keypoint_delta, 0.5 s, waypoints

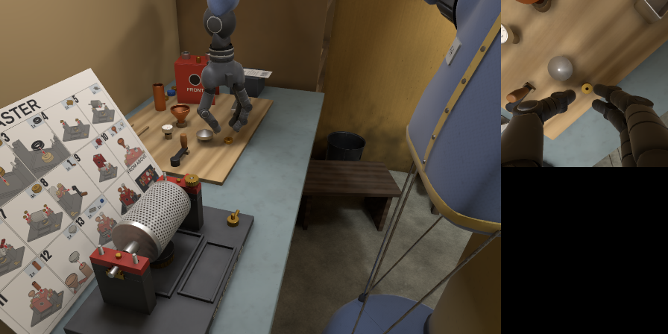R -56 420 856, 4 100 2, 90 -4 43, 29, tips 0 -27 176, 15 24 178, -15 25 178. Camera 1293, 1 55 84, 100 -3 0

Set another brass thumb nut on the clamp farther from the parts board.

R502538502496501498504501503t500500500i500500500m500501501
